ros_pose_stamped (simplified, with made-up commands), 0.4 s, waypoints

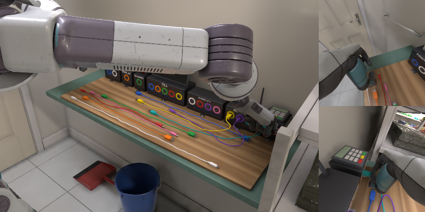R 750 -555 54, 29 -5 -96, -6 -100 3, 0, tips 23 48 133, 28 66 135, 9 55 79. L 557 331 150, 28 4 -96, 9 -100 -2, 11, tips 24 -36 133, 26 -81 135, 8 -54 93. Base. Camera -223 -839 730, 66 55 -51, 64 -77 0
right_pose: {position: {x: 0.7496, y: -0.5550, z: 0.0539}, orientation: {x: 0.989, y: -0.026, z: 0.146, w: 0.019}}
right_gripper: {position: 0.0000}
right_thumb: {thumb_x: 0.0235, thumb_y: 0.0479, thumb_z: 0.1329}
right_index: {index_x: 0.0277, index_y: 0.0659, index_z: 0.1350}
right_middle: {middle_x: 0.0089, middle_y: 0.0553, middle_z: 0.0789}
left_pose: {position: {x: 0.5572, y: 0.3306, z: 0.1497}, orientation: {x: -0.989, y: -0.043, z: -0.142, w: 0.015}}
left_gripper: {position: 0.0113}
left_thumb: {thumb_x: 0.0241, thumb_y: -0.0359, thumb_z: 0.1333}
left_index: {index_x: 0.0264, index_y: -0.0806, index_z: 0.1352}
left_middle: {middle_x: 0.0084, middle_y: -0.0544, middle_z: 0.0927}
base: {forward: 0.0000, left: 0.0000, turn_left: 0.000}

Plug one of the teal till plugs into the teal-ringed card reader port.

right_pose: {position: {x: 0.7546, y: -0.5556, z: 0.0548}, orientation: {x: 0.989, y: -0.026, z: 0.147, w: 0.018}}
right_gripper: {position: 0.0002}
right_thumb: {thumb_x: 0.0277, thumb_y: 0.0672, thumb_z: 0.1210}
right_index: {index_x: 0.0324, index_y: 0.0466, index_z: 0.1219}
right_middle: {middle_x: 0.0089, middle_y: 0.0553, middle_z: 0.0788}
left_pose: {position: {x: 0.5583, y: 0.3304, z: 0.1491}, orientation: {x: -0.989, y: -0.044, z: -0.141, w: 0.014}}
left_gripper: {position: 0.0110}
left_thumb: {thumb_x: 0.0243, thumb_y: -0.0364, thumb_z: 0.1325}
left_index: {index_x: 0.0264, index_y: -0.0807, index_z: 0.1353}
left_middle: {middle_x: 0.0084, middle_y: -0.0545, middle_z: 0.0928}
base: {forward: 0.0001, left: 0.0000, turn_left: 0.000}
